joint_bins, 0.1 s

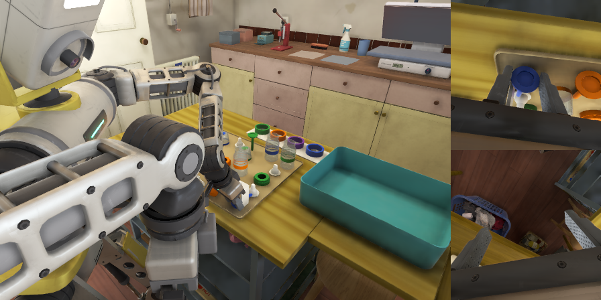R joints -13 114 30 133 -62 86 -129, 291 -279 257, 0 0 -100, 0 100 0, 110. L joints 88 27 -116 116 -122 82 -46, 393 125 27, 31 24 -92, -60 80 1, 39. Torso joints 403. Base. Camera 337 -503 603, 4 85 -53, 100 -6 -2

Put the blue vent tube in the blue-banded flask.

128 128 128 128 128 128 128 255 128 128 128 128 128 128 128 81 128 128 128 128
